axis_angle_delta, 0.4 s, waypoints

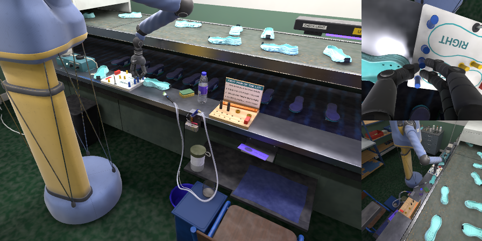R 557 -259 812, -1 8 -100, 8 99 8, 3, tips 0 -15 176, 15 15 178, -15 5 176. Base. Camera -1011 -1080 1562, 80 24 -55, 30 -96 1

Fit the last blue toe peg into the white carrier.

position: 0.0 0.0 -0.6; gripper: 0.0; thumb: 0.0 0.5 -0.2; index: 0.0 -0.8 -0.3; middle: 0.0 0.0 0.0
base: 0.0 0.0 0.0
